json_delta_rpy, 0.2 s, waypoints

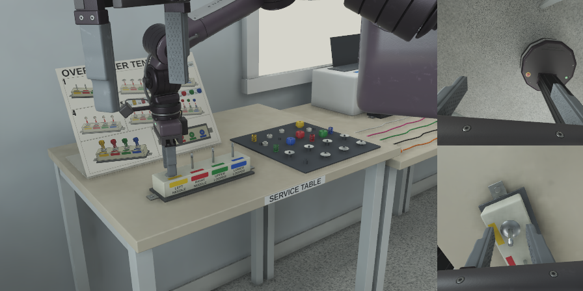R 559 -51 916, 0 0 -100, 68 -74 1, 40. L 286 394 1220, 0 0 -100, 0 -100 0, 110. Base. Camera 37 742 1308, 42 -84 -34, -90 -43 -3

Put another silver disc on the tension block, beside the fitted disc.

{"right": {"position": {"x": -8.0, "y": -9.4, "z": 28.2}}, "left": {"position": {"x": -0.2, "y": 0.1, "z": 0.0}, "rotation": {"roll": 0.1, "pitch": -0.1, "yaw": 0.0}}, "base": {"forward": 0.0, "left": -0.3, "turn_left": 0.0}}
